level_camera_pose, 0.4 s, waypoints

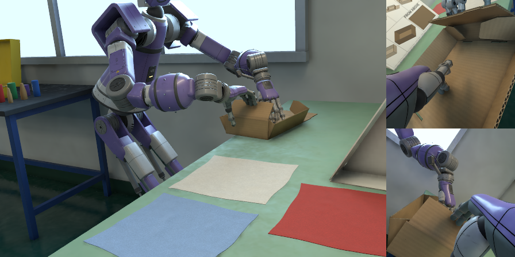R 136 339 1394, 33 88 36, 59 -48 64, 89, tips 15 -5 124, 21 101 125, 4 98 125, -13 99 122. L 248 407 1565, -1 100 6, -29 -6 95, 0, tips 55 -104 74, 19 -105 124, 4 -107 126, -15 -130 113. Base. Camera 1228, -2 27 96, 100 8 0
R534585599533588536559452564089t500500500i500500500m500500500r500500500 L562602641499600506471494595000t500500500i500500500m500500500r500500500 B500500500

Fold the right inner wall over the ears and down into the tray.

R536586601532588535560453564089i500498501m499501500 L562604642497599511471489595000i500499500m500507500
